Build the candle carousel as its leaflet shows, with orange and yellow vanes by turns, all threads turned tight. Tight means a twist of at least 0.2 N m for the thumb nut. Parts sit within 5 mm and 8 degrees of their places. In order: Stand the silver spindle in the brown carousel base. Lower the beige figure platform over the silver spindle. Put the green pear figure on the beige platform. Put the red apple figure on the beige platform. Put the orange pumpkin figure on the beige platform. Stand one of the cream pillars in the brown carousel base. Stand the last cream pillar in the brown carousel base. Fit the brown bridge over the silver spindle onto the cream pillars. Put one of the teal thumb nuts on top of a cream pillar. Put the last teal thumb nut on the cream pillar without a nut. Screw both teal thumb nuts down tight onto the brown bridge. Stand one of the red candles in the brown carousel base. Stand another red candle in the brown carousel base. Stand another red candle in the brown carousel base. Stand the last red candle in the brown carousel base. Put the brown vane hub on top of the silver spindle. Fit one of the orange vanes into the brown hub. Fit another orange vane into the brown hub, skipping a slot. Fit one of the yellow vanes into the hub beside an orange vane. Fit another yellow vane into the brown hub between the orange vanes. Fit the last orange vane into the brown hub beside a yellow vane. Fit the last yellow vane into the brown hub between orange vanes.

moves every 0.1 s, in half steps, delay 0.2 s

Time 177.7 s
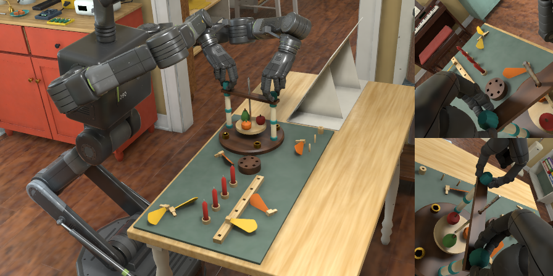C531 R501694649500600500562500422020t515529625i524564625m506563625r490543556l478542550e461637595 L537694625500600500566500575020t514471625i524437626m506436625r490457556l478458551e517667702

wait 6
R498498498t503512497 Lt502492498i499506498m500502499
Rt501505499i500498499m500498499 Lt501497499i499503499m500501499
Rt500499500i500501500m500501500 Lt500501500i500499500m500499500
R498498498500496500500t500499500 L498498500500496498500i500499500
R500498500500470500500t500499500i500502500m500502500 L498498500500470498500t500502500i500498500m500498500
R500498500500438500500t500499500i500503500m500503500 L496498499500438500500t500502500i500498500m500498500
R498498500500414500500t501496500i500505500m500505500 L496498501500414500500t500504500i500496500m500496500
R496498499500400500500t500493499i500506500m500507500r500499502l500499501e489506410 L496496499500400500500t500506500i499492499m500493500r500502503l500501501e483488576
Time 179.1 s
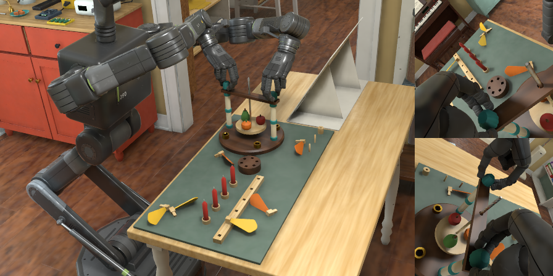C531 R501694650500600500573500432025t515526625i524566625m506565625r490543556l478542550e461637590 L537694625501600501554499584025t514473625i525434626m506434625r490457556l478458551e516668707

R496498499500398500500t500495499i500505500r500498506l501498505 L496496497498398500500t501505500i499494499r500502507l500502505
R496498499502398500500t500505499i500498500m500498500r500497510l501497509 L496496497498400500500t501496500i499505499m500502500r500502509l501502509
R496498499502400500500t500506500i500495500e485540416 L496498499498402500500t501493500i500505500r500501507
R498498498502402500500m500495500r500500504 L496496499498402500500i500505500
R498498500502408500500t500504500i500495500m500495500 L498496500500408500500t500495500i500504500m500504500l500500501
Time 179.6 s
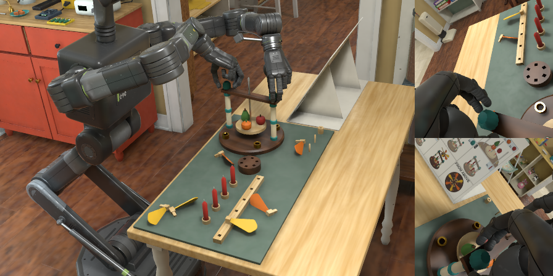C531 R501694650499600499600501506035t515521624i524571625m506571625r490541562l479539556e458640571 L537694625500600501477499597034t515478625i524429625m506428625r490460563l478461556e513665720

R498498500502418500500t500504500i500495500m500495500 L498496498500416500500t500495500i500505500m500504500
R498498500502444498500t500499500i500495500m500495500e497532481 L498498498500442500500t500500499i500505500m500504500e508482471
R498498500502474498500i500499500m500495500 L498498500500474498500t501500499i500499500m500504500
Rt500505499i499498499m500500499 Lm500505500
Rt500510498i499496498m500498498r500500498l500501498 Li500502500m501500500
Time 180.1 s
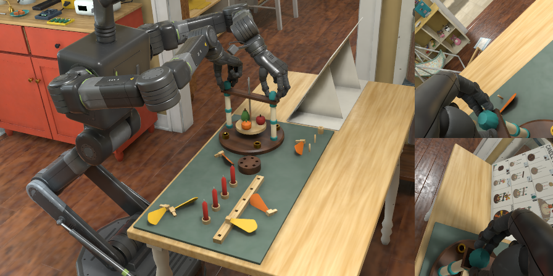C531 R501694650500600500569500573023t515526625i524564626m506563625r490540566l479539560e456651558 L537694625500600500416500555022t513473625i524436626m506436625r490460566l479461560e514660716

R496498499500520500500i499496499r500500497l501500497 L496498499502518500500t501494499i499505499m500501499r500500499l500500499
R496496497500550500500t501509498m500497499r500500497l501501497 L496498497502548500500t501492499i499506499m500502499r500500497l500500497
R498496500500574500500r500500497l501501497 L496498499500574502500t501491498m500504498l501500497
R498498502500588500500i499495499r500500497 L496498501500590502500t500491498r500500497
R498498500500596500500m500496499r500500497l500500498e510446567 L498498500500596500500i499506498r500500497l501499498
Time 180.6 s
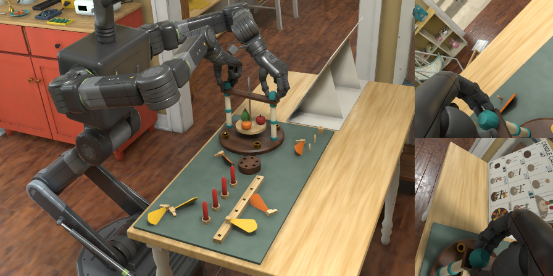C531 R501694649500600500578500563021t514528624i524564625m506563625r490540563l479539557e456649559 L537694625501600501424500565021t515473624i524436626m506437625r490460565l478461559e513660718

R498496500500598500500t502510498r500500497l500500498 L498496500500598500500t500491498i499507498m500505498r500500497l501500498
R498496500498600500500t503512497i499495498m500495498l500500498 L496496499500598500500t500489497i499507498m500506498r500500497l500500498
R498498500498604500500r500501497l500501498 L498498500500602500500r500500497l500500498
R498498500498604500500e512488598 L498498500500604500500l500500498e515506430
R498496500498592500500l500501499 L498496500500592500500t499489497r500499498l500499498
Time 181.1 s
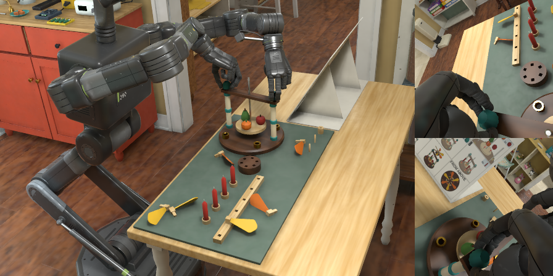C531 R501694649500600500598500482021t514527624i524563625m506562625r490540559l479540553e459637576 L537694625501600501500499600020t515471624i524436626m506437625r490460560l479460555e514666718

R498496500498572500500m499496499r500501499l500501499e508512563 L496496499500572500500
R496498499500540500500 L496498499500540500500
Lt500492498i499506498m499505498r499499499l500499499
Rr499501499 L496496499t500493498
Lm500504498r500499499l500499499
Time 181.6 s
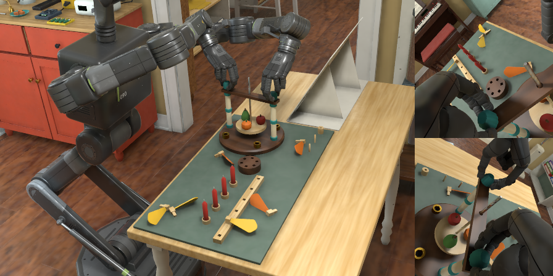C531 R501694650500600500562500422020t514527624i523563625m506562625r490542556l478542551e461638595 L537694625500600500566500575020t514471624i524436626m507437625r490459558l479459552e516667702

Rt502508498i500496499m500498499r500501500 Lt500495499i500503499m500503499
Rt500502500i500499500m500499500r501500500 Lt500499500i500501500m500501500
Rt500499500i500501500m500501500 Lt500501500i500499500m500499500r500501501l500501501
Rt500499500i500502500m500502500r500499500 Lt500501500i500498500m500498500
R498496500500490500500t500498500i500502500m500502500 L498498500500492500500t500501500i500498500m500498500
R500498502500464500500t500498500i500503500m500503500e494488477 L498498500500464500500t500502500i500497500m500497500
R500498502500434500500t500494500i500506500m500508500r500499502l500499501 L498498500500434500500t500506500i500493500m500493500r500500502l501500501
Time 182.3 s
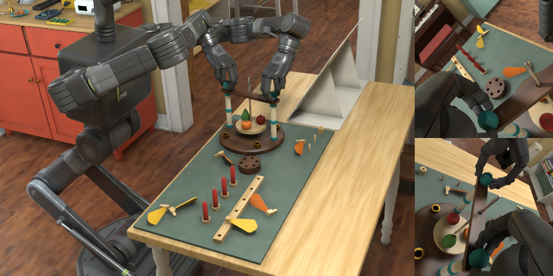C531 R501694650500600500564500423025t515525624i524565625m506564625r490542556l478542551e461637594 L537694625500600500564500576024t514474624i524434626m506435625r490459557l478459552e516667703

R498498502500412500500t500496500i500506500m500508500l501497503 L496498501500412500500t501505500r500500504l500500503e485494577
R496498499502400500500r500499506l500498505 L496496499500400500500r500501504l500501503
R494498497502398500500i500502500m501502500r500499504l500499503 L496496499498398500500r500500505
R496498497500408500500l500500502 L496498497498408500500r500500504l500500502
R498498498500442498500r500500502l501500502 L496496497498442500500r500499503l500500502
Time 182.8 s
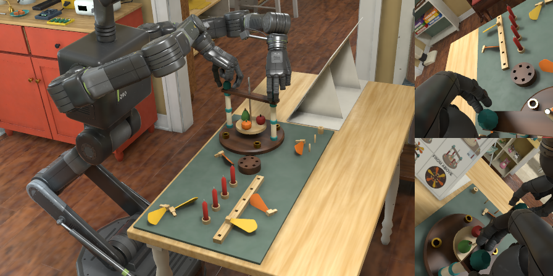C531 R501694650499600500600501491037t515521624i524572625m506573625r491540562l478539555e459638575 L537694625500600501491499600036t515479624i524427626m506428625r490460562l478460555e513665719

R498498500502480500500e505536483 L498496500498480500500r500500502
R498498502502496500500t501502500i500499500m500499500r499500504l500500503e512548492 L498498502500494500500t500499500i499502500m500501500l501501503
R498498502500472500500t501505500i500495500m500495500e502536478 L498498502500472500500t500495500i499506500m500505500
R496498497500434500500t500505500r500500502l500500502e488524457 L496498499502434500500e501478494
R497498495500414500500t500505500i500495500m500495500e485522452 L494496497500414500500t500496500i500506500m500505500
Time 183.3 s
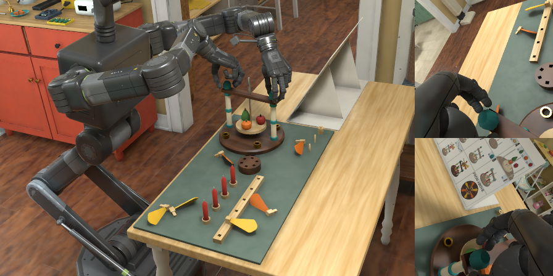C531 R501694650500600500598500520035t515521624i524572625m507572625r490540565l479539558e459646568 L537694625500600500463500593035t515479624i524428626m506428625r490460566l478461559e512663722

R496498497502418500500t500504500i500495500m500495500 L495496495500418498500t500496500i500506500m500505500
R498498500502440500500t500504500i500495500m500495500 L498498498500440498500t500496500i500506500m500505500
R500498500502470500500t500504500i500495500m500498500 L500498500500470500500t500496500i500501500m501500500
Rt500502499i499499499 Lt501498499i500502499m500501499
Rt500507498i499498499m500498499r500500498l500500499 Lt501493498i499504498m500503498r500500499l500500499
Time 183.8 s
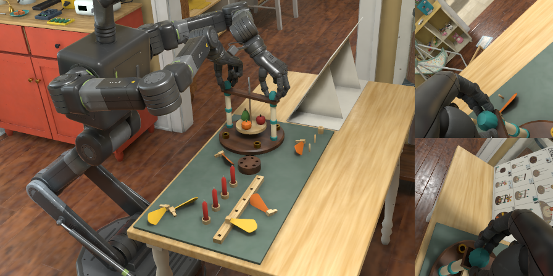C531 R501694650500600500567501575022t515527625i524564626m507564625r490540566l479539560e457654559 L537694624500600500415500553022t515473625i524437626m506436626r490460566l479461559e514658716

R496498499500516498500t501512496i499496498m500496498r500500497l501500497 L496498499500516500500t501489497i499507498m500506498r500500497l500500497
R498496500500546498500t501513497i499495499e498466510 L496496499500546500500t500489497i499508498l501500497
R498496500500572500500m499495498r500500497l501501497 L496496499500572500500r500500497
R498496502500588500500i499494499r500500497 L498496502500588500500r500500497l501499498e494516523
R498496500500596500500r500500497l500500498 L498498500500596500500l500500498
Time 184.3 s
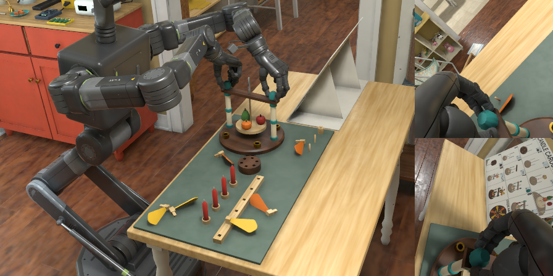C531 R501694650499600500585500552020t515529624i524564625m506564625r490540563l479539556e457649561 L537694625500600501434500575020t515471624i524436626m506436625r491460563l479461556e513661720

R498496500498598500500t502512497r500500497l500500498 L498496500500598500500r500500497l500500498
R498498500498600500500e516466588 L498498500500600500500r499500497l500500498
R500498500498604500500t503512497r500501497l500501498 L498498500500604500500
R498496498498604500500 L498496500500604500500r500499498l500499498
R498498498498594500500 L496498499500594502500
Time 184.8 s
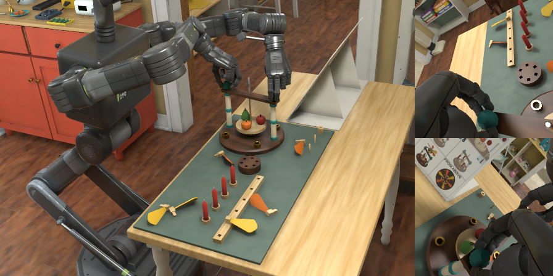C531 R501694650499600500594501465020t514528624i524563625m506563625r491540558l479540553e461639581 L537694625501600501518499598020t515471624i524436626m506436625r490460559l479460553e514665715

R498498498498576500500r499501499l500501498 L496496499500576502500
R498496500498544500500 L496496499500542500500r499499499l500499499
L496496499500514498500
Rm500497499r500502499 L496496499
Lr500498499
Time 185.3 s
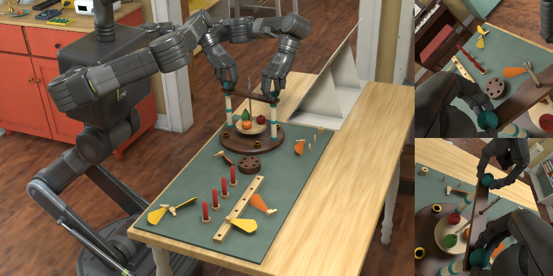C531 R501694650500600500562500422020t514528624i524563625m506563625r490542557l478542551e462640595 L537694625500600500566500575020t515472624i524437626m506436625r490459557l478459551e516667702

Rt503511497i499496498 Lt501490498i499506498r500499499
Rt501505499i500498499m500499499r500499500 Lt501496499i499503499m500502499
Rt500499500i500500501m500500499 Lt500501500i500499500m500499500r500501501
Rt500499500i500501500m500501500
Rt500499500i500502500m500502500 Lt500501500i500498500m500498500
R498498500502478500500t500499500i500503500m500503501e495484485 L498498500500478500500t500502500i500498500m500498500e500496522
R498498500502448500500t500497500i500504500m500504500e489474461 L500498500500448500500t500504500i500496500m500496500
R498498500500420500500t501494500i500507500m500507500r500499502l501498502 L498498500500420500500t500506500i500492500m500493500r500500503l500500503
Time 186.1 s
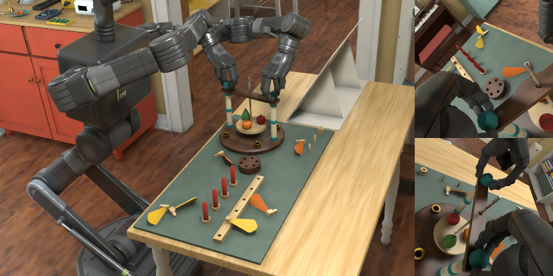C531 R502694650500600500564500423024t514526624i524565625m506565624r490542556l478542551e462639594 L537694625500600500565500576024t514474624i524435626m506435625r490459557l478459551e516666704

R498498500500402500500r500499506l500498505 L496496499500402500500t500504500r500501504l500501503
R496498499502398500500t501498500r500499505l500499504e489514410 L496496499498398500500l501502506
R496498497502400500500m501501501l500499506 L498496500498400498500t501500500i500499500r500501505
R496498497500424498500r500500502 L496496499498424500500l500500503
R498498500502462498500r500500502e502542466 L496498497498462500500r500499503l500500502
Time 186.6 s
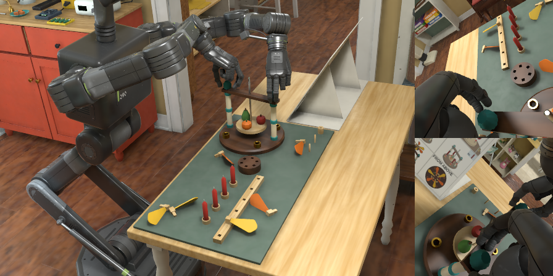C531 R502694650499600500600501491037t514521624i524572625m506572625r490541561l478540555e459639573 L537694625500600501491499600037t514479624i524427626m506427625r490460561l479460556e513663720

R498498502502490500500r500500502e510548488 Lr500500502e500494502
R498500500500488500500t500505500i500496500m500496500r500500503l501500501 L500498502500486500500t500497500i500505500m500504500l501501501
R498498500500452500500i500495500m500494500 L498496502500452500500t500496500i500506500m500505500
R496498497500420500500t500505500i500495500m500494500e487526453 L494498499502422500500t500496500i500506500m500505500e505496483
R497498495502414500500t500505500i500495500m500494500 L495496495500414500500t500497500i500506500m500505500
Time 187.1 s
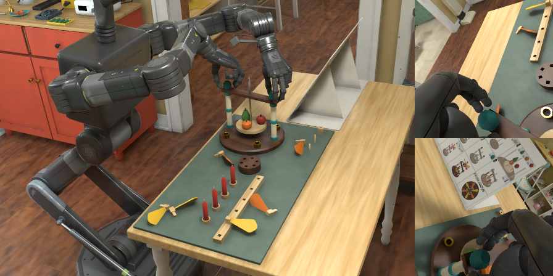C531 R502694651500600500598500520035t515522624i524572625m507571626r490541564l479539559e459647568 L538694625501600500463500593035t515478624i524428626m506428625r490460565l479461559e512661722

R499496496502426500500t500505500i500495500m500494500 L497498495500424500500t500497500i500506499m500505500
R498498500502454500500t500505500i500494500m500494500 L498498500500454500500t500497500i500506499m500505500
R498498502t500502499i500498499m500498499 L498498502t500497500i499506500m500502500
Rt500507498i499496499m500497498r500500499l500501499 Lt500498500i499501500
R496498501500504500500t501512496i499495498m499496497r500500497l500500497 L496498501500504500500t500493499i499503499m500503499r500499499l500499499
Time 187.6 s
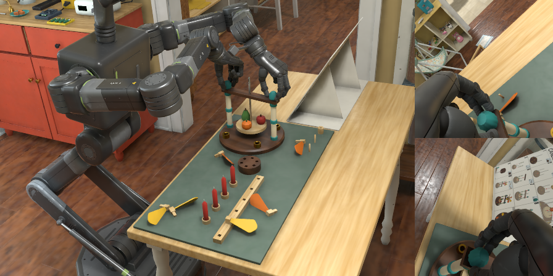C531 R502694650500600500567500574021t515528625i524565626m507563626r490541566l479539560e457655559 L537694625500600500415500553023t515474624i524437625m507436625r490460566l479461559e514659716

R496498499500530500500t501514496e499476506 L498498500500530500500t501489497i499505497m499506497r500500497l500500497
R496498501500560500500i499494498m500494498r500500497l501500497 L498498500502560500500i499506498
R498496502500582500500r500500497 L498498502500582500500t501488497i499508498m500507498r500500497l501500497
R498496502500594500500l501501498 L498496502500594500500t499489497r500500497
R498496500498598498500t504513497r500500497l500500498 L498496500500598500500r500500497l501499498
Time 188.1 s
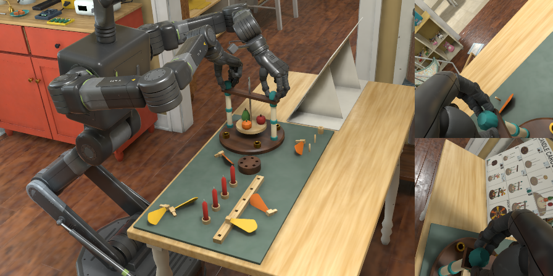C531 R502694650499600500581501559020t513529624i524564625m506563625r490541562l479539557e457651561 L537694625500600501428499569020t516472624i524437625m506437625r490460563l479461557e513661719

R498496500498600498500e517460583 L498498500500598500500r500500497l500500498
R498498500500602500500r500501497l500500498 L498498500498600500500
R500496500500604500500 L498498500500604500500r500499497l500500498
R500496500498600500500 L498498500500600502500
R498498498498586500500r499501498l500501499 L498498500500586502500e512498427
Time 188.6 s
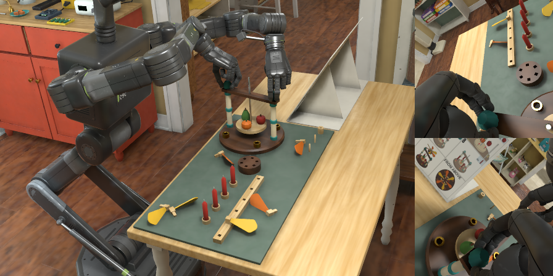C531 R501694650500600501597501474020t514528624i524564625m507562625r490541558l479539553e461641578 L537694625501600501508499600020t516472624i525437626m507437626r490460559l479461554e514666717

R498498498498560500500 L498496498500560500500r499499499l500499499
R498498498498528500500 L498496498
R498498498r500501499l500501499
L498496500500500500500r500498499l500499499
hold
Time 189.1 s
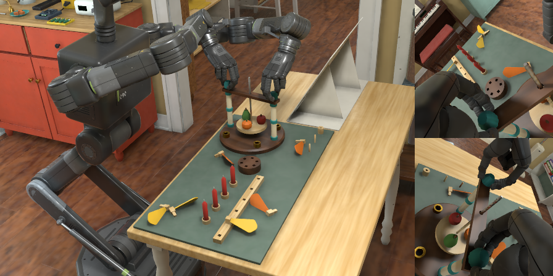C531 R502694651500600500563500422020t514528624i524563625m507562625r490542556l478540552e463642595 L537694625500600500566500575020t516472624i525438626m507437626r490459557l479459552e516667702

hold
Re504512499
Re508528500
Re510536500
Rt502508498i499497499m500497499 Lt499494499i499504499m500504499
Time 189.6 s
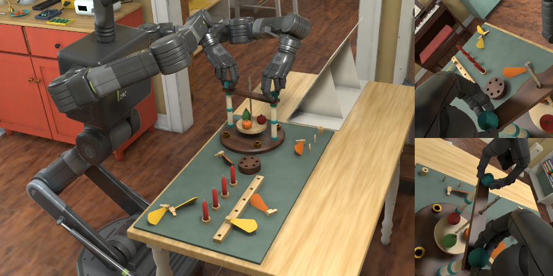C531 R502694651500600500563500422020t514528624i524563625m507562625r490543556l478541551e464644595 L537694625500600500566500575020t516472624i524438626m507437626r490457556l478458551e517667702

R498496498500502500500t500501500i500499500m500499500 Lt500499500i500501500m500501500
Rt500499500i500501500m500501500 Lt500501500i500499500m500499500
Rt500499500i500502500m500502500e497488504 Lt500501500i500498500m500498500
R498498502t500499500i500503500m500503500 L498498500502488500500t500502500i500498500m500498500
R499498504t500498500i500503500m500503500 L498498500500458500500t500502500i500497500m500497500
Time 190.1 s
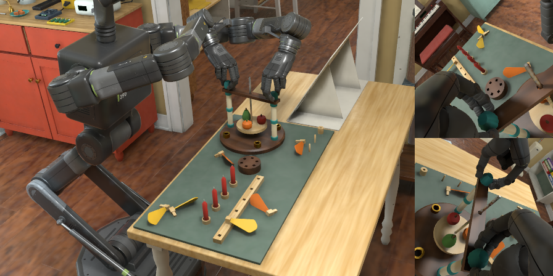C531 R502694650500600500562500421023t514526625i524564625m507563625r490543556l478541551e464646595 L537694625500600500566500575023t516474624i525436626m507436626r490457556l478458551e517667702

R501498504500486500500t501494500i500507500m500509500r500499502l500499502 L498498502500428498500t500507500i500491500m500492500r500501502l500501501e489496567
R499498504500456500500r500498506l501498505 L496498501500408498500t500505500r500502506l501502505
R496498499502430500500t501497500r500499504l500499504e478442445 L496496499500398500500t499502500i499495500r500501504l500501504
R497498495502412500500r500498504e473442426 L494498497498398500500m500499499r500503504l501502504
R497494495500406500500t500501500r500499505l500500502 L496496497498402500500r500502504l500501504
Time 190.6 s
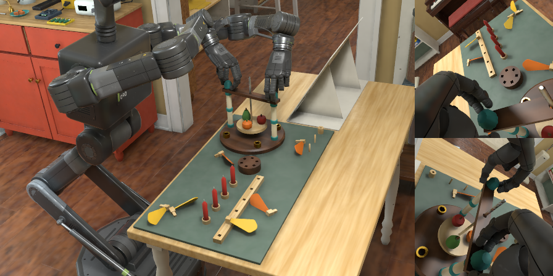C531 R502694651500600499572500431036t515521625i524571625m507571625r490541558l478540553e464645592 L538694625501600501525499597036t516479624i525428626m507428626r490458558l478460552e515667714

R496498497502402500500 L496498497498402500500l501500504
R498498500502410500500r500501503 L498498498498410500500
R498498500502442498500l501500502e499544451 L498496498498442500500r500499502
Rr500500501e510554480 L498496500500478500500l500500501e501490496
Rl500500502e515562497
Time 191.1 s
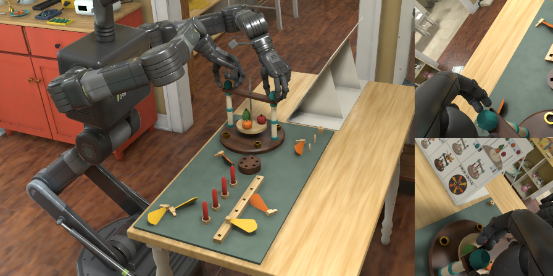C531 R502694651499600500599501513037t515521625i524573625m507573626r490540565l478540557e459644569 L537694625500600500436500577037t515479624i524427626m507427625r490461564l479461559e513661720

R498496502500500500500e514560503
R496498497500480500500t500506500i500496500m500494500e502536488 L496498499500486500500t500495500i500507500m500505500
R496498497500440500500e485508459 L496498497500458500500
R497498495500414500500t500506500i500496500m500494500 L496498497500448500500t500495500i500507499m500505500
R499496496502414500500t500505500i500496500m500494500 L496498497500470498500t500496500i500507499m500505500
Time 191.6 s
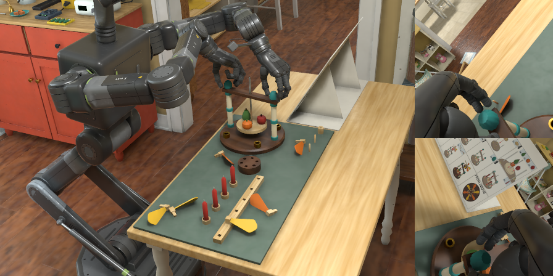C531 R502694651500600500596501529031t515524625i524571625m507570626r490540566l478540559e460654565 L538694625500600500426500568031t515477624i524431626m507430625r490460566l479461560e513659718

R500498500502434500500t500505500i500496501m500494500e494528478 L498498500t500496500i500506500m500505500
R500498502502466498500t500500499i500496500m500494499 L498498502502500500500t500501500i500502500m500505500
Ri500494500m500500499 Lt500497499m500500499
R496498499500500500500i500494499 Lt500492498i499503499m500502499r500500499l500500498
R496498499500514500500i500499500m500499500 L496498499500514500500t501487497i499506498m499504498r500500497
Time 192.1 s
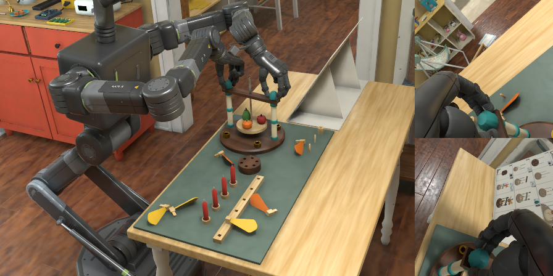C531 R502694651500600500566500575022t516526625i524564626m507562626r490540566l478540559e458659560 L538694625500600500415500552023t515474625i524437626m507436626r490460566l479461560e514658716

R496498499500544500500t500507499i499498499m500495499r500500499 L496498499500542500500m499505498l501500497
R496498499500570500500t501511498i499496498m499494498r500500497l501500498 L498498500500570500500t501488497i499507498m500506498r500500497
R498498500498586500500t501510498e509450540 L498498502500588500500r500500497l501499498
R498498500498596500500t502510498i499495499m499494498r500500497l501501497e507426558 L498498500500596500500t500489497r500500497l501500498
R498496500500598500500t502512497i499495499m500494498r500500497 L498496500500598500500r500500497l500500498
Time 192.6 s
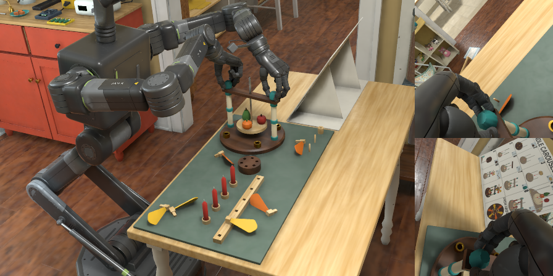C531 R502694651499600500589500546020t515527624i524563625m506563625r490540564l479540558e459652565 L537694625500600501439499579020t516471624i524437625m506436625r490460562l479461556e512661721

R498496500500598500500m500493498r500500497l500500498e512454586 L498496500500598500500
R498498500500602500500i499495498r500500497l500500498 L498498500500602502500i498508498r500499497l500500498
R498498500498604500500r500500497l500500498e517496595 L498498500500604502500
R498496502498596500500t503513497l500501498 L498498498498594500500l500499498
R498496502498578500500r500501498l500501498e511522573 L498496498498578500500
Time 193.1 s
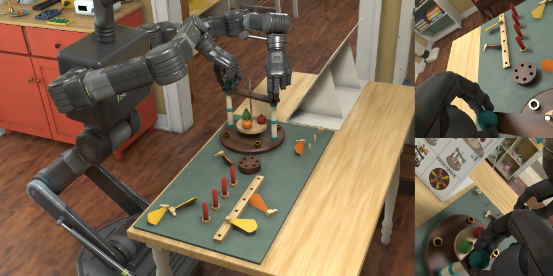C531 R502694651500600501591501458020t514527624i524562625m506562625r490540560l479540554e462642586 L537694625500600501526499597020t516471624i524437626m507435625r490460558l479460553e515666712

R496496501500546500500 L496496499500546500500r499499499l500499499
Rr500501499l500501498 L496496497500516498500
R496498499500502500500 Lt499490498i499506498m500504499r500499499l500499499
Rm500493497r499501499 Lt499492498i499505498m500503499r500498499
Rt501509498i499495499m500495498 Lt499493499i500504499r500499500
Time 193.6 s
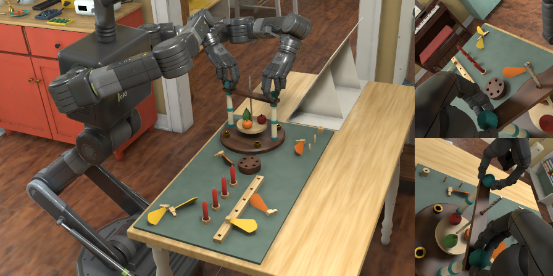C531 R502694651500600500562500422020t516528624i524563625m506562626r490541557l478542552e464645595 L537694625500600500566500575020t516472624i524437626m506436625r490459557l478459552e516667702

Rt500503499i500498499m500498499r501500500 Lt500497500i500501500m500501500
Rt500499500i500501500m500501500r501499501e498492502 L498498500t500500499i500499500m500499500r500501501l500501501
Rt500499500m500501500 L498498500502500500500t500501500i499499500r500501500
R496498499500496500500t500498500i500502500m500502500 L498498500502494500500t500501500i500498500m500498500
R498498500500470500500t500498500i500503500m500502500e489468482 L498498500500470500500t500502500i500498500m500497500
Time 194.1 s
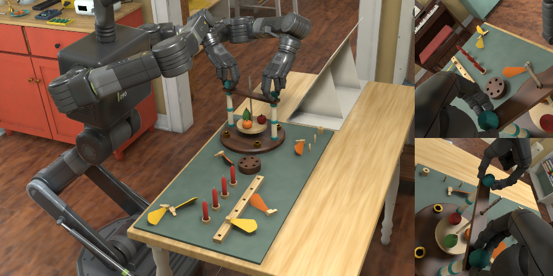C531 R502694651500600500562500422023t516526624i524564625m506564626r491541557l478542551e463644596 L537694625500600500566500575023t516473624i524435626m507435625r490458557l478459552e516667702

R500498500500440500500t500495500i500506500m500507500r500500501l500499501e483454460 L498498500500440498500t500505500i500493500m500494500r500501501l501500501
R498496500500414500500t500495500i500507500m500508500r499500504l500498504 L496498501500414498500t500506500i500492500m500494500r500501502e487494577
R496498499500400500500t500497500r499499504l501497504 L496498499500400500500t500504500i500495500r500501506l501501505
R496496497502398500500r499500506l501499505 L498494498498398500500
R496498497502402500500r500500504l500500503e488528412 L496498497498404500500
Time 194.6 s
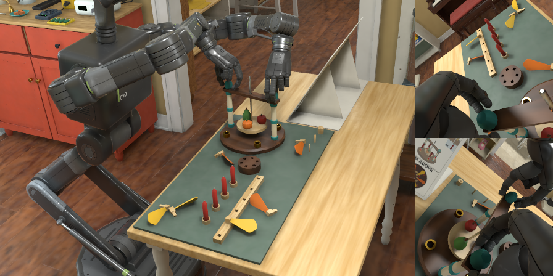C531 R503694652500600499595500469036t515521624i524572625m506572626r490540561l478540554e460638582 L538694625500600501513499599037t516479625i524427626m507428626r490460559l479460554e514665716

R498496498502434498500r500501503l500500503e495536442 L496496499498434500500r500500502l500500502
Rr500500502e504540476 L496496499498472500500r500500502l500500502
R498500502500494500500e511544496 Lr500500502
R498498502500478500500t500505500i500496500m500494499l500500501e509556487 L498498502500478500500t500494500i500506500m500506500r500500502l500501502
R498500500500440500500 L498500502502440500500r500500502
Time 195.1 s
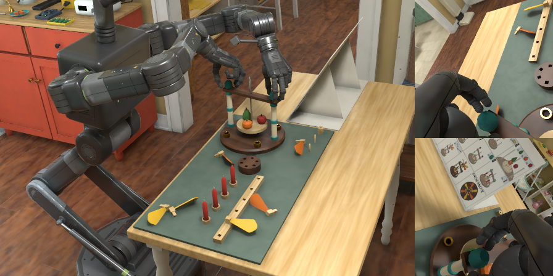C531 R502694651500600500598500517037t515521624i524573625m506573626r490540566l479539559e460647569 L537694625500600500466500594038t515480625i524427626m507427626r490460564l478460558e512662722

R499498496502418500500t500505500i500496500m500494500 L496496497500418500500t499495500i500507500m500506500e506496481
R497496495502416500500t499504500i500496500m500495500 L495496495500416498500t499495500i500507500m500506500
R498496498502434500500t499504500i500496500m500495500 L496498497500432498500t500495500i500507500m500506500
R498498500502466500500t500504500i500496500m500495500 L498498500500464500500t500498500i500502500m500501500
R498498502500490500500t500499500i499495500m500500499 L498498502t501495498i499502498m500503498r500500499l501499499
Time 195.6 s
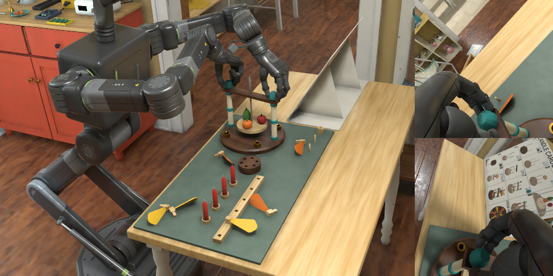C531 R503694651499600500570501571023t515527624i524566625m506564626r490540566l478539559e459659561 L537694625500600500417500556022t514473625i524437626m507435626r490460566l478461560e514660717

Rt500503499i499499500m500498499 Lt502490497i499504498m499505497r500500497l501499498
R496498499500510500500t501509498i499498499m500497499r500500498l501500499 L498498500502512498500l501500497
R496498497500540500500t501511498m500496499r500500497l501500497 L498496500500540498500t501491498i499506499r500500497l501500497
R496498499500568498500i500497499r500500497 L498496500500566500500t500492498i499505499m500504499r500500497
R498498502500584498500i499495499m500494498r500500497l501500497 L498496502500584502500t500491498i499505499r500500497l500500498
